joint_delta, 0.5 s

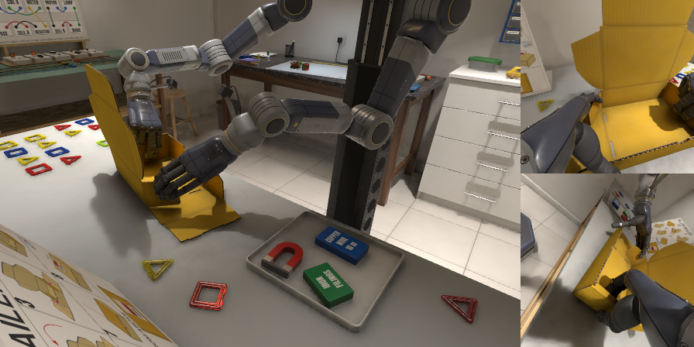R joints 48 57 -65 57 82 -75 -86, 574 -281 832, 17 -8 -98, 17 98 -5, 14, tips 15 30 124, 23 59 124, 6 59 124, -9 43 53, -22 42 51. L joints -22 32 7 68 21 -56 18, 597 -65 849, -4 -59 -81, -100 7 0, 96, tips 15 30 112, 22 -123 113, 3 -126 113, -13 -125 110, -29 -119 90. Torso joints 581. Base. Camera 961 498 1209, -65 -60 -47, -69 72 3

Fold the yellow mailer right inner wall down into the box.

R497497501485503499493499t500500500i501499501m500497501r499498515l501497509 L502508502485512492497500t500500500i477485483m514534506r500500500l500499499 B500500500
